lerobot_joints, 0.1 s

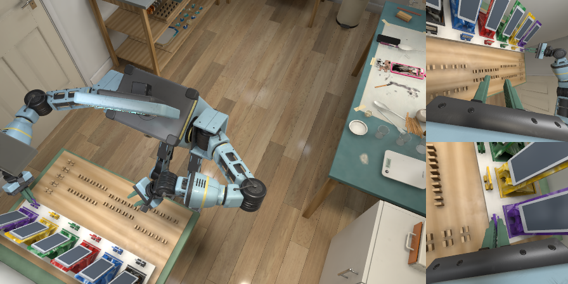R joints 121 62 -98 80 113 -62 -83, 611 -376 84, 29 42 -86, 95 1 33, 4. L joints 134 59 -85 130 100 -54 65, 442 110 247, 33 -64 -69, -29 -77 57, 30. Torso joints 395. Base. Camera 689 594 1417, -46 -24 -86, -44 90 -1
{"right_j1.pos": 121.4, "right_j2.pos": 61.8, "right_j3.pos": -97.8, "right_j4.pos": 80.1, "right_j5.pos": 113.2, "right_j6.pos": -62.0, "right_j7.pos": -82.9, "right_grip.pos": 4, "left_j1.pos": 133.9, "left_j2.pos": 59.1, "left_j3.pos": -85.0, "left_j4.pos": 129.7, "left_j5.pos": 99.7, "left_j6.pos": -53.6, "left_j7.pos": 64.5, "left_grip.pos": 28, "t1.pos": 395.4, "forward.pos": 0.0, "left.pos": 0.0, "turn_left.pos": 0.0}

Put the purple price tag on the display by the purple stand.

{"right_j1.pos": 120.4, "right_j2.pos": 61.9, "right_j3.pos": -97.7, "right_j4.pos": 80.2, "right_j5.pos": 112.7, "right_j6.pos": -60.5, "right_j7.pos": -83.3, "right_grip.pos": 0, "left_j1.pos": 133.9, "left_j2.pos": 59.1, "left_j3.pos": -85.0, "left_j4.pos": 129.6, "left_j5.pos": 99.7, "left_j6.pos": -53.6, "left_j7.pos": 64.5, "left_grip.pos": 28, "t1.pos": 395.5, "forward.pos": 0.0, "left.pos": 0.0, "turn_left.pos": 0.0}
